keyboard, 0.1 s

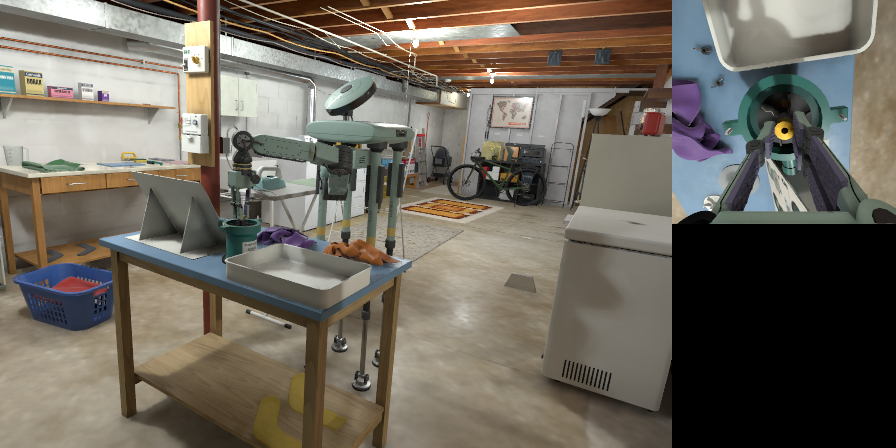R -308 308 1440, 0 100 0, -66 0 -75, 22. Base. Camera 478, 1 22 97, 100 -5 0

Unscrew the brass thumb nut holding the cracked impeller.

> q11 x22
